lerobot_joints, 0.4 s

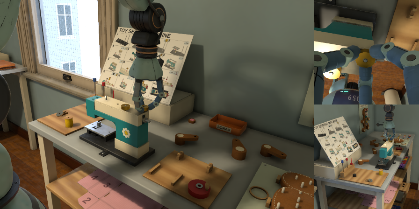R joints 3 13 117 1 42 107, 406 -18 162, 1 1 -100, -35 -94 -1, 18, tips 0 -18 145, 15 4 144, -17 7 145. Torso joints 271. Base. Camera -125 -429 435, 76 53 -37, 58 -81 5
{"j1.pos": 2.8, "j2.pos": 12.9, "j3.pos": 116.7, "j4.pos": 1.2, "j5.pos": 41.9, "j6.pos": 106.6, "grip.pos": 13, "thumb_x.pos": 0.0, "thumb_y.pos": -18.1, "thumb_z.pos": 145.5, "index_x.pos": 14.7, "index_y.pos": 4.3, "index_z.pos": 144.4, "middle_x.pos": -16.6, "middle_y.pos": 7.3, "middle_z.pos": 145.1, "t1.pos": 271.0, "forward.pos": 0.0, "left.pos": 0.0, "turn_left.pos": 0.0}

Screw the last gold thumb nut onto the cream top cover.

{"j1.pos": 3.2, "j2.pos": 13.0, "j3.pos": 116.6, "j4.pos": 0.7, "j5.pos": 42.5, "j6.pos": 96.5, "grip.pos": 12, "thumb_x.pos": -2.0, "thumb_y.pos": 12.0, "thumb_z.pos": 125.5, "index_x.pos": -13.2, "index_y.pos": -10.0, "index_z.pos": 123.4, "middle_x.pos": 21.6, "middle_y.pos": -7.1, "middle_z.pos": 115.0, "t1.pos": 271.0, "forward.pos": -0.1, "left.pos": 0.1, "turn_left.pos": 0.0}
